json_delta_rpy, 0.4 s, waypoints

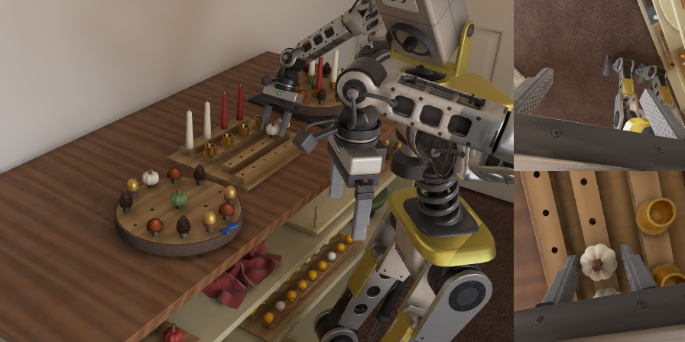R 216 -565 54, 30 30 -91, 70 -71 0, 52. L 296 341 356, 0 0 -100, 0 -100 0, 110. Base. Camera 608 1184 914, -17 -86 -49, -98 18 3

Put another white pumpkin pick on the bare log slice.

{"right": {"position": {"x": -0.1, "y": 0.1, "z": 14.9}, "grip": 0.01}, "left": {"position": {"x": -0.1, "y": 0.0, "z": 0.0}}}
